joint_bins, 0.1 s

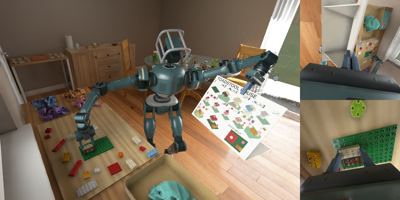R joints 78 75 -86 63 -89 82 -39, 436 -600 46, 1 0 -100, -45 89 0, 57. L joints 132 38 -112 49 139 -100 34, 539 282 430, 14 -48 -86, 23 -83 50, 3. Torso joints 297. Base. Camera 1244 -352 828, -85 15 -50, 15 99 3

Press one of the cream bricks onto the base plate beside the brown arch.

130 129 129 130 127 130 129 104 128 128 128 128 128 128 128 0 128 128 128 128
